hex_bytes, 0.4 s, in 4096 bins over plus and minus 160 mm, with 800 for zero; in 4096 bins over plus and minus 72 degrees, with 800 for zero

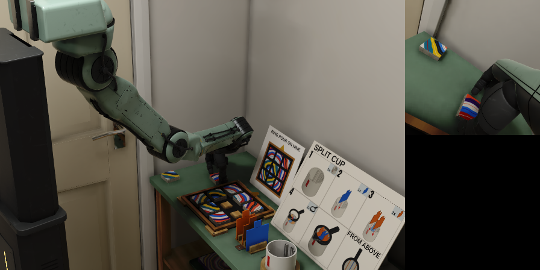R 56 1141 1977, 0 100 0, -44 0 90, 38, tips 20 16 149, 20 95 150, 8 52 89, -13 48 79. Camera 1962, 0 44 90, 100 -1 0

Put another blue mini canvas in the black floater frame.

800800800800800800D407FF87D80180077C800800800800800800800
